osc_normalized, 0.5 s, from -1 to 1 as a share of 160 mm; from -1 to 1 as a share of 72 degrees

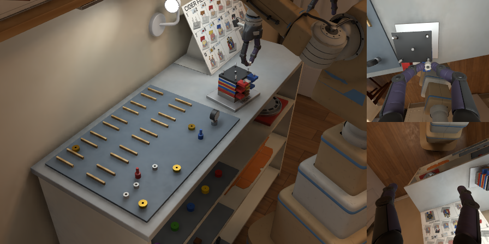R 387 -134 267, 0 0 -100, 0 100 0, 126, tips 0 -74 146, 0 74 147. L 408 170 154, 0 0 -100, 26 -97 0, 10, tips 0 14 146, 0 -13 146. Base. Camera -552 1029 871, 67 -41 -62, -52 -86 0

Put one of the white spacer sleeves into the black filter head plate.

[0.000, 0.000, 0.000, 0.000, 0.000, 0.000, -1.00, 0.000, 0.000, 0.000, 0.000, 0.000, 0.000, 0.007, -0.001, -0.068, -0.004, -0.002, 0.000, 1.00, 0.000, 0.000, 0.000, 0.000, 0.000, 0.000, 0.000, 0.000, 0.000]
